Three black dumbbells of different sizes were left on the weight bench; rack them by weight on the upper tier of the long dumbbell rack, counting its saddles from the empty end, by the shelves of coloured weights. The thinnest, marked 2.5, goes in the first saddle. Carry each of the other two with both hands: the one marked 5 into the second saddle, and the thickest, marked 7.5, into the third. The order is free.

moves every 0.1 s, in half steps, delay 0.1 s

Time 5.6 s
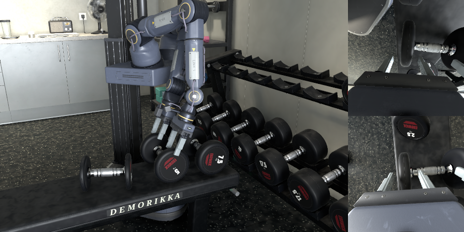C518 R496633537461591483459500591068e519502564 L477633577461591483541501409068e515517634

R488526497 L488526495
R492516499 L492518497
R494508499 L494510499
R496504500
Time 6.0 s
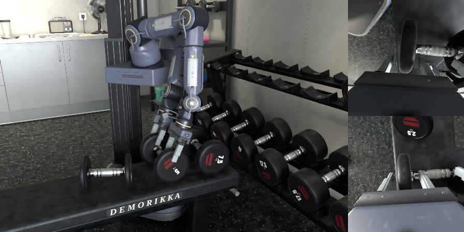C518 R494638536461591483459500591068e519508563 L475638577461591483541500409068e512524634

L498500502
hold
R500498502500500500460 L500498502500500500460
R500498502500500500460 L500498502500500500460
R500498502500500500460 L500498500500500500460
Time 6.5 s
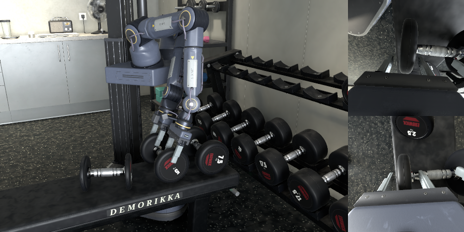C518 R493639536461591483459500591068e519509562 L475639577461591483541501409068e512524634

R500496502500500500460
R500496500500500500460 L500498502498500498460
R498498502500500500463 L500498502498500498460
L498498504500500500465
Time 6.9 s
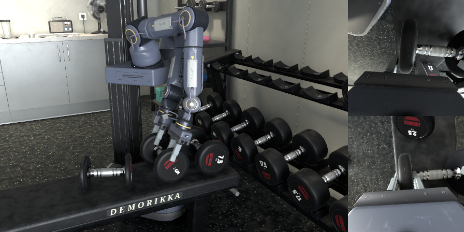C518 R494639535462591483459500591034e518509562 L475639576462591483541500409034e512524634

L498498504
hold
hold
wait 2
R498488504 L500490504
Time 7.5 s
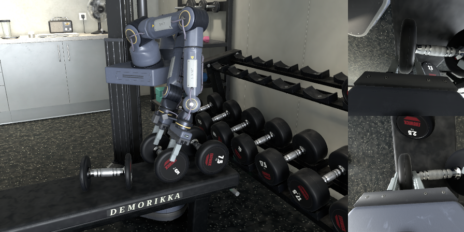C518 R494639535462591483459500591034e518509562 L475639576462591483540500408034e511524634

R500476504 L502478504
R502456504 L504458502
R504432500 L506434499
R507410495 L509410493
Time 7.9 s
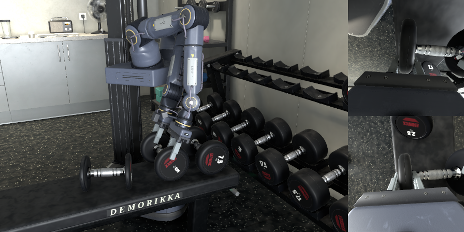C518 R494634536462591483459500591034e518504563 L475634577462591483540500408034e512519634

R514384497 L515388495
R520374500 L522378500
R525374507498502502500 L531376507500500502500
R534390518500506502500 L544392521500504502500
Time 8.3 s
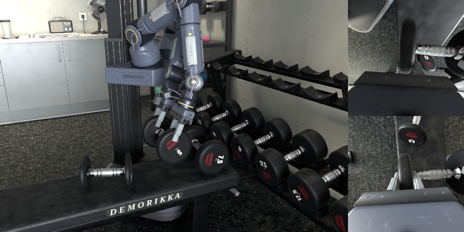C518 R497615535462591483459500591034e513488565 L479615577462591483540500408034e514505636

R545400529500508502500 L561402532500506502500
R558418540498510500500 L576420544500508500500
R563434549500512500500 L585436553500510500500e572456544
R567450553500514500500 L589452557500512500500
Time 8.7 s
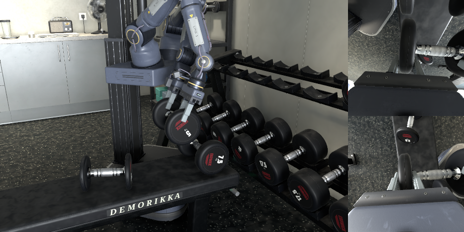C518 R509598543460591486467500594034e509472574 L494598586460591487532500405034e528487646

R570458558500514500500 L592460562500512500500
R570462560500514500500 L592464564500512500500
R568460561500514500500 L592462566500512502500
R564460565500516500500 L589462570500514502500
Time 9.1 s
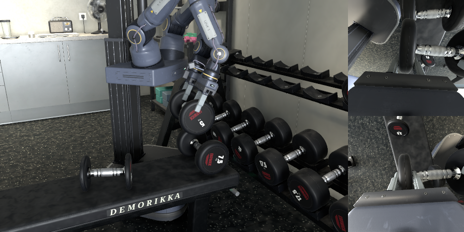C518 R523593555459591491478500598034e514471580 L513593599459591491522500402034e542481657

R561460571500516498500 L587460573500514500500
R559460574500516498500 L582460577502514500500
R554458576500516498500 L580458579502514500500
R548458581502518498500 L576458580502516500500
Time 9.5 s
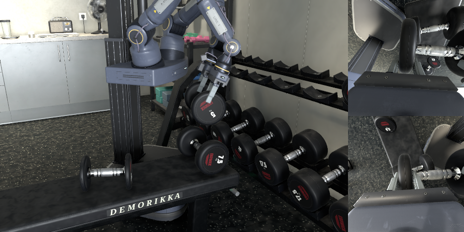C518 R535588569458591497490499600034e517469587 L530587614459591497509501400034e551476670

R545456585502518498500 L574456584502516500500
R539456589502518498500 L570454586502516500500
R537456590502518498500 L567454587504518500500
R533456592502518496500 L563454589504518500500
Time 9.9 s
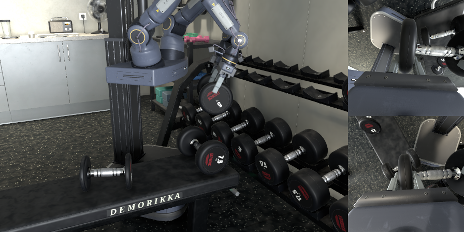C518 R543582587458591504505498600034e519467593 L545581632459591504495502400034e556470683

R532456596502518496500 L563452591504518500500e517482564
R528454599502518496500 L559450593504518498500
R526454601502520496500 L557450594504518500500
R521454603502520496500 L555450594504518500500
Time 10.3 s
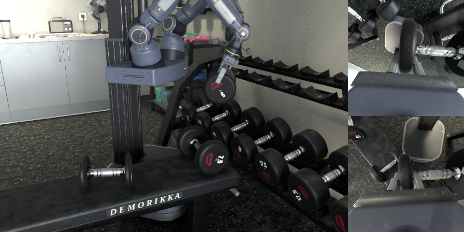C518 R549575608460591512520496598034e519463601 L557573652461592512479504402034e558465697

R521454605504520496500 L553448594506518499500
R519454609504522496500 L552446596506520499500
R519454611504522496500 L550448596506520499500
R519454611502520496500 L548448596504520498500
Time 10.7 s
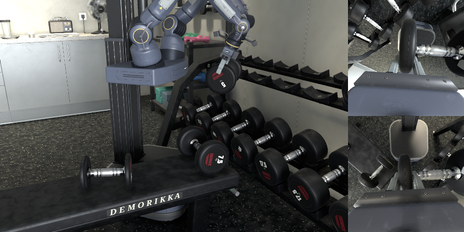C518 R553569630464591521536493593034e518460608 L568566672465591520464507407034e555460709

R519454609502520496500 L549448594504518498500
R519452611504522496500 L551446594506520499500
R519454611504522496500 L551446592506520499500
R521454611504522496500 L549446592506520499500
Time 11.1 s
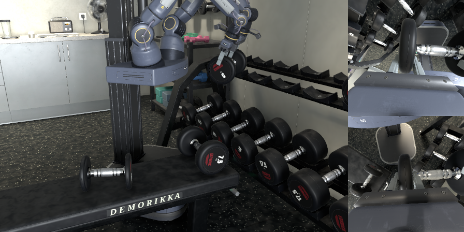C518 R556563650468591527548491587034e517458615 L577559689469591526451508413034e552457717

R519454609502520496500 L547446589506520499500
R519454609503522494500 L547446587506520499500
R519456609503522494500 L545446585506520497500
R521458609505520494500 L545448585508518497500
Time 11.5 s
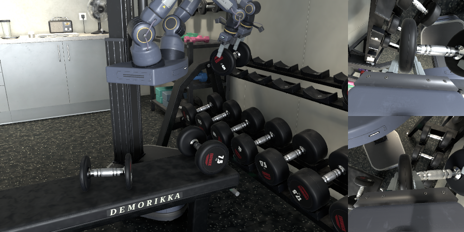C518 R560556673474590534562489578034e517457625 L587552708475591533438511422034e548454725

R523460611505520494500 L545450585508518497500
R523464609505520494500 L546452583508518497500
R523466607505520492500 L546454581509518495500
R525470611505522490500 L546454583509520493500
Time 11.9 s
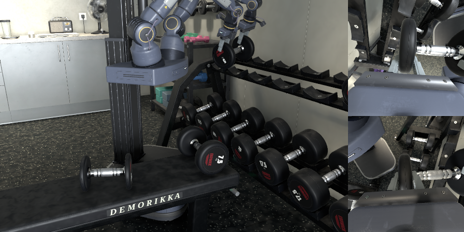C518 R565551699483589541574484566034e517459638 L598544729484590540426516434034e544452732

R527476609505520488500 L546458581509518491500
R529482608507520489500 L544462579511518491500
R531488606507520487500 L544466577511518489500
R533494608508520485500 L544470577511518487500
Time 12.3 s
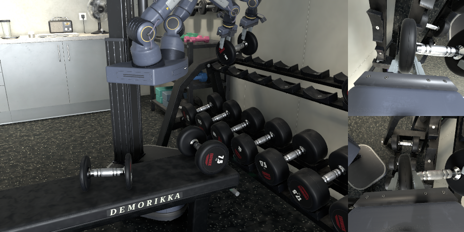C518 R572551723495588547581476553034e518465651 L608540747496589546419524447034e542451736

R535498606508518485500 L542472577512516485500
R532500598508518485500 L539474568512514485500
R531498586507516487500 L536474560509514487500
R531498570505512488500 L533480548509510489500
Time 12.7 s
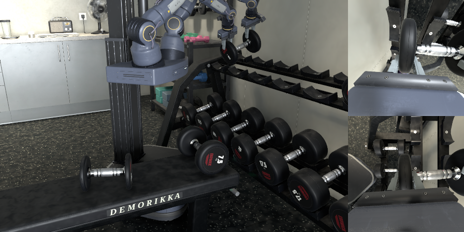C518 R579555744509585551584466542034e518474665 L617540763510586550415534459034e541452739

R530500557505508490500 L532486540507506491500e521518512
R530504541503506494500 L531494529505504494500
R525502529 L526496521
R518496516500502496500 L519492510
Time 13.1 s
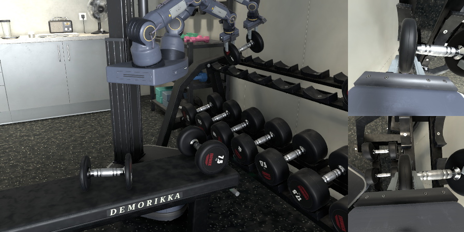C518 R585559754513584552585463538034e520486673 L623543771514585551415537463034e545455742

R513492509 L514486503
L506480501
hold
hold
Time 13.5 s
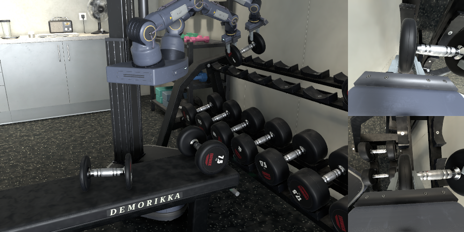C518 R587561755514584552585463538034e521490674 L625544772514585551415537463034e546457742

hold
R500482500 L501478494
R502486500 L503482494
R502492500 L503488494
R504494500 L504492496
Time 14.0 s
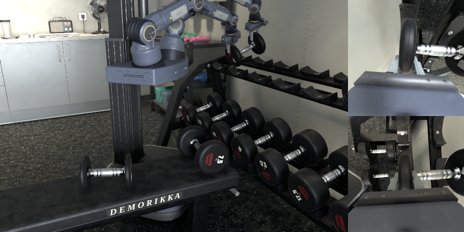C518 R588562755514584552585463537034e522491674 L626545772514585551415537463034e547457742

R504496500500500500500 L504494496502500498500
R504496500 L506496497
R504496500 L504496496502500498500
R504498500 L504496496502498498500
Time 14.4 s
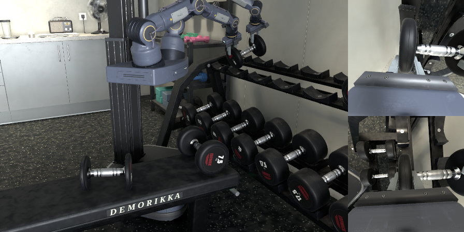C518 R589565756513584552585464537034e523495675 L627549773514585551414536463034e550460742

R502498500500500498500 L504496496
R502498500 L502496496
R504494500 L506492499
R508486503502500496500 L510486501502498498500
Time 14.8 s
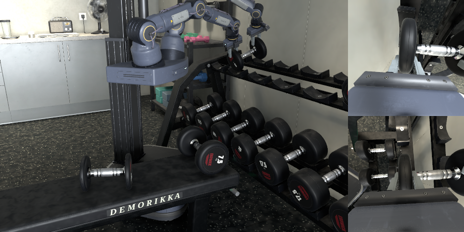C518 R591569756513584552585464537034e524500676 L629553773514585551414536463034e553462742

R512482503505504494500 L512486501500498500500
R514478503505506492500 L514486501500498502500
R514474503507506489500 L514488503497496506500
R514472503509508487500 L513490507497496508500
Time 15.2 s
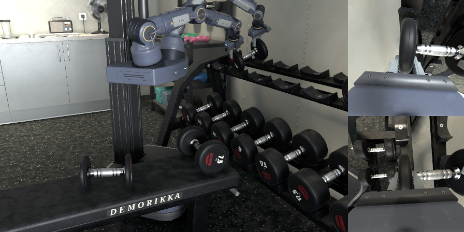C518 R593570757512585551586465537034e525506677 L631555774512586550413533463034e556465742

R512474503509510487500 L513492507497496508500
R512474505509510487500 L511492507497496506500
R510478503 L510494505497496506500
R508482503509508489500 L508496505499496506500
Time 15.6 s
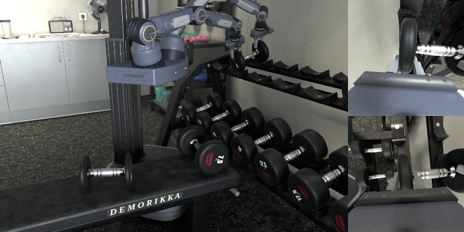C518 R595569757515584552587463534038e525506677 L633557775507587548412528462034e559469743

R504484500 L504494502
R504484500 L504494502
hold
hold
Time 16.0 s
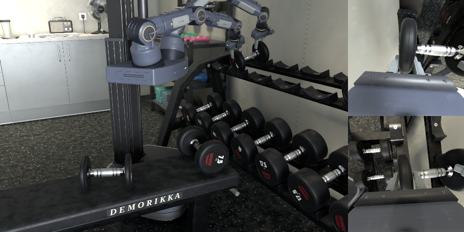C518 R595570757517583553586462533040e525506677 L634559775505588548411526462034e561471743

R500484500502504496500 L500488500500498502500
R498496502500500500528 L498498502500500500528
L496496502
R498496500
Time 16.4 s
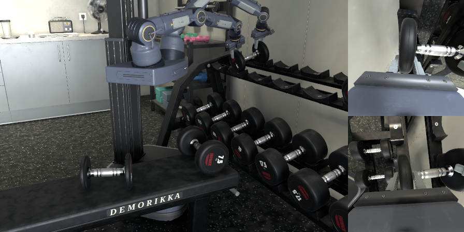C518 R595570758515584552587464534039e526510677 L634559776505588547411526462034e560471744

hold
L498496498
hold
hold
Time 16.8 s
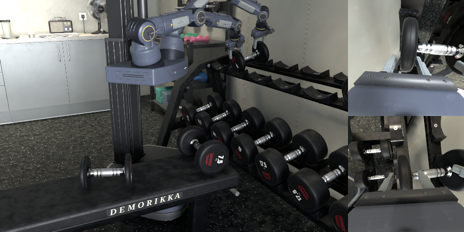C518 R595569758516583553586462533068e525508677 L634558776506588548411526462060e561471743

R498500498
R496496498 L494496497
R495488491 L495486493
R493474485 L495472487
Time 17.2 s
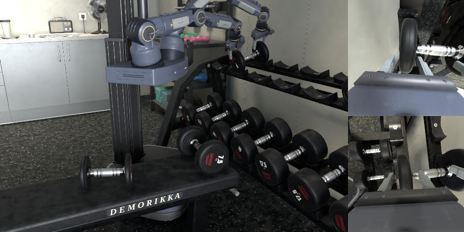C518 R595569758517583553586462533068e525507677 L634558775505588548411526462062e560471743

R489454475 L494452479
R486438464 L493436469
R480430442498494500500 L483428448496498500500
R472434419494486499503 L471436429494498499503
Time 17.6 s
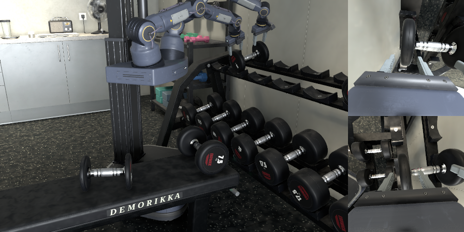C518 R593559752517583553586462533068e523489671 L633548770505588548411526462062e556465741

R463464394490476499500e489408436 L453470413490496501500
R458504381486468499504 L441510409486492503505
R459530373484462500500 L439534413484492502500
R459538373484460500500 L439540413484492500508
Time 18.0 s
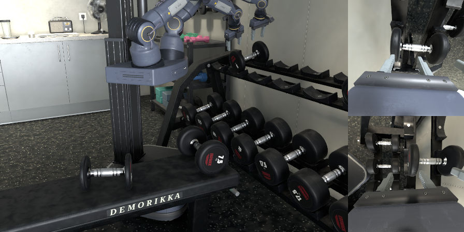C518 R586555729508587549578464551072e522473656 L623545752503592540413522456067e550458738

R459540375484460498500 L437542413484492500500
R457542371484460498504 L433544409484492500500
R459540373484460498500 L431544408484490500500
R461540375486460499500 L431544406484488498504
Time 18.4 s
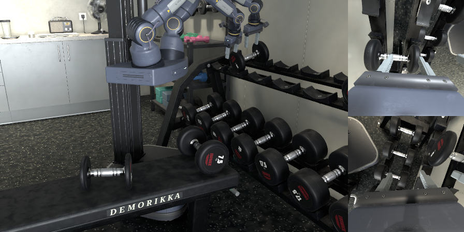C518 R577564703496592540559470575076e524467642 L610554734501595530416517449070e547455736

R461540373486460499500 L430546404486488499500
R463540371488462497504 L428548400488486499503e508500483
R465540374488464497500 L428548398488484499500
R465540376490464497500 L428546400488484497500
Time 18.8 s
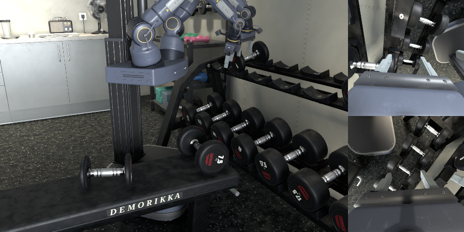C518 R570572676489595530535476591080e524465629 L596565713499598521421512439077e548454732

R465542376490462495500 L424546398490484497500
R466540380492464495504 L426546400490482497504
R468540378492466495500 L426546398490480497500
R468538380492466495500 L426546398492480497503
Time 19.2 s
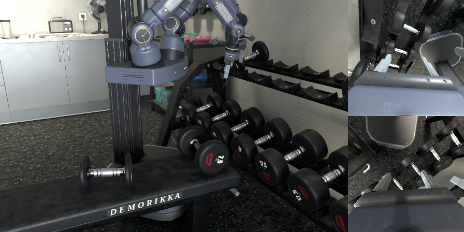C518 R563581650485597520508481598084e524465616 L580575692500599514430510429081e551456720

R470538386494466495500 L428544398494480495500
R470538386494466495504 L426544400494480495500
R470538384494468495500 L426544398492480495500
R469538388494468495500 L428544400492480497504
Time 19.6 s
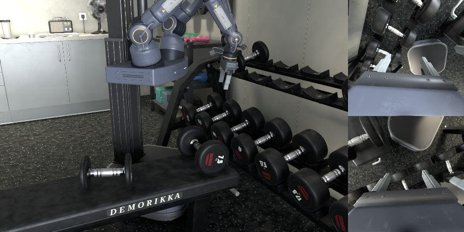C518 R557590626485598512483485597088e524467604 L565585670501600510441509420084e553459699

R469540390494468495500 L428544398494480497500
R471538394496468496504 L432544398496480496500e473536389
R473538395496468496500 L430544398494478495500
R473538393496468496500 L428544396494478495505
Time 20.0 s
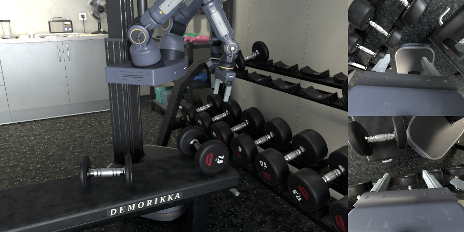C518 R551598602486599506460488591092e522472591 L550595648503600507454507412088e546466675

R471538394496468496500 L430542396496478496500
R472536399496468496504 L432542398496480496500
R474538401496468496500 L432542398494480497500
R474536403496470496500 L432542400496480498504
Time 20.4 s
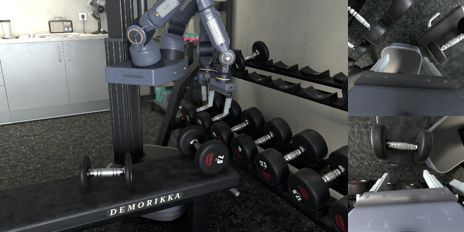C518 R545607580488599501439492579096e519478579 L535604626505600505468507405093e533476655

R477534409498472496500 L434540401496480496500
R478530421498474496500 L437538405496480496500e443562444
R483524436498480496500 L446532422496484498500e458556457
R487516450498484498503 L458526439496488498500e467548468
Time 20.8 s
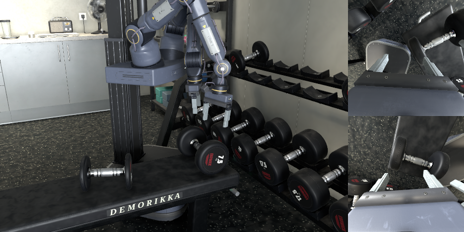C518 R540614561491600498424494565096e514485568 L522613605507600504483505402097e521489643

R490510465498488500500 L470516457498492498500e474534479
R492508477498492500500 L481510472498494500500
L491504487498496500500
L496502498
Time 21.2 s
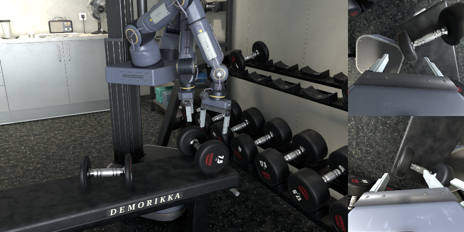C518 R538617554491600497420495559096e512487565 L517617597508600504489505401097e518494640

R500498502
hold
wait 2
R500504502 L502504502
R500514500 L502514502
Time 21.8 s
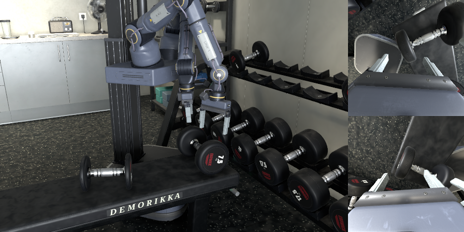C518 R538617554492600497420495559099e512487564 L516617596508600504489504401097e517495639

R498528498 L502530500
R496540498 L504542500
R494552497 L504552502
R494556497 L504556502
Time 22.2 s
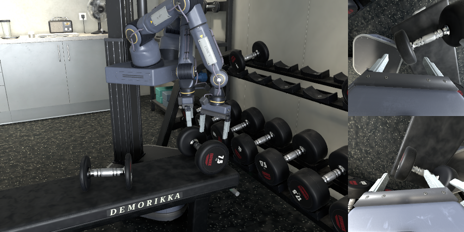C518 R538624553492600497420495559099e515495563 L517624596508600504489505401097e517502637

R494554499 L504554504
R496546500 L504548502
R496536500 L504538502
R496528502 L502530502
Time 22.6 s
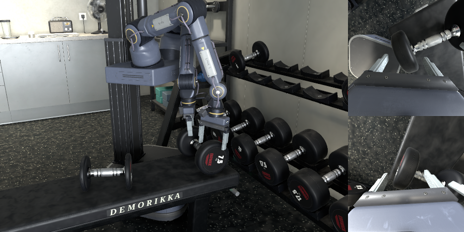C518 R537635553491600497420495559099e517502562 L518634597508600504489505401097e517509636

R498518502 L500518502
R498512502 L500512502
hold
R500500500
